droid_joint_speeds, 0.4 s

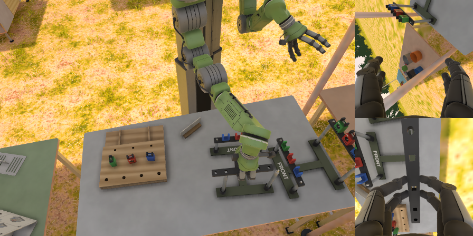R joints 16 19 67 18 48 -131 64, 589 -346 259, -1 0 -100, 84 -54 -1, 19, tips 18 -18 145, 18 17 145, -18 18 145, -18 -17 145. L joints -25 -54 68 128 104 122 150, 407 195 413, 73 26 -63, -66 3 -75, 126, tips 18 74 147, 18 -74 147, -18 -74 147, -18 74 147. Torso joints 842. Base. Camera 784 -699 1139, -51 28 -81, 58 81 -9

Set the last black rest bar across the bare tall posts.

[-0.15, 0.18, -0.23, -0.05, -0.11, 0.17, 0.04, 0.97, 0.000, 0.000, 0.000, 0.000, 0.000, 0.000, 0.000, 0.000, 0.000, 0.000, 0.000, 0.000, -0.01, -0.01, 0.00, 0.01, -0.01, 0.00, 0.00, 0.00, 0.000, 0.000, 0.000, 0.000, 0.000, 0.000, 0.000, 0.000, 0.000, 0.000, 0.000, 0.000, 0.000, 0.000, 0.000, 0.000]
